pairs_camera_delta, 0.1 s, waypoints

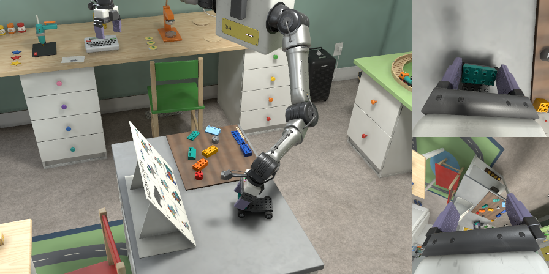R -406 -439 1885, 2 87 50, 52 -43 74, 94. L 125 222 1641, -44 71 55, 5 -60 80, 68. Base. Camera 1206, 1 -81 -59

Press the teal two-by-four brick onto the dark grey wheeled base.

R: position x=+0 y=+0 z=+0 | L: position x=+0 y=+0 z=+0 rotation rx=-0.3 ry=+0.1 rz=-0.2 grip=+2 | base forward=+0 left=+0 turn_left=+0.0
